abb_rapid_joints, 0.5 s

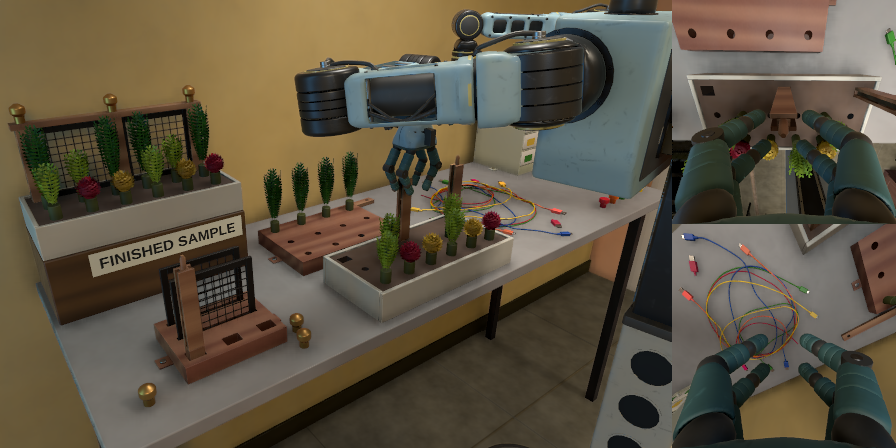R joints 97 61 -93 100 94 -92 -11, 483 -289 254, 0 0 -100, 64 77 0, 32, tips 19 -24 131, 19 24 131, -19 24 131, -19 -24 131. L joints 81 28 -88 113 -98 91 -15, 384 40 187, 0 0 -100, -17 -99 0, 37, tips 19 26 131, 19 -27 131, -19 -22 130, -19 22 130. Torso joints 757. Base. Camera -190 871 552, 63 -66 -41, -73 -69 0
T_ROB_R: MoveAbsJ [96.9,60.7,-93.3,100.4,93.7,-91.8,-10.6], vmax, fine, tool0;
T_ROB_R: g_MoveTo 32.0;
T_ROB_R: Set_thumb [18.6,-24.0,130.9];
T_ROB_R: Set_index [18.6,24.2,131.0];
T_ROB_R: Set_middle [-18.6,24.3,130.9];
T_ROB_R: Set_ring [-18.6,-24.1,131.0];
T_ROB_L: MoveAbsJ [81.2,28.0,-88.0,112.5,-98.3,91.1,-15.4], vmax, fine, tool0;
T_ROB_L: g_MoveTo 37.0;
T_ROB_L: Set_thumb [18.6,26.2,131.1];
T_ROB_L: Set_index [18.6,-27.0,130.9];
T_ROB_L: Set_middle [-18.6,-22.1,129.9];
T_ROB_L: Set_ring [-18.6,22.2,129.9];
Set_torso [757.5];
Set_base [0.0,0.0,0.0];

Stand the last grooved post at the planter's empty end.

T_ROB_R: MoveAbsJ [96.9,60.7,-93.3,100.5,93.7,-91.8,-10.5], vmax, fine, tool0;
T_ROB_R: g_MoveTo 32.1;
T_ROB_R: Set_thumb [18.6,-23.9,130.8];
T_ROB_R: Set_index [18.6,23.6,131.1];
T_ROB_R: Set_middle [-18.6,23.9,130.9];
T_ROB_R: Set_ring [-18.6,-23.5,130.9];
T_ROB_L: MoveAbsJ [85.5,32.4,-83.0,115.7,-91.8,95.9,-16.7], vmax, fine, tool0;
T_ROB_L: g_MoveTo 35.7;
T_ROB_L: Set_thumb [18.6,25.8,131.0];
T_ROB_L: Set_index [18.6,-26.4,130.8];
T_ROB_L: Set_middle [-18.6,-25.5,130.8];
T_ROB_L: Set_ring [-18.6,25.0,130.6];
Set_base [0.0,0.1,0.0];
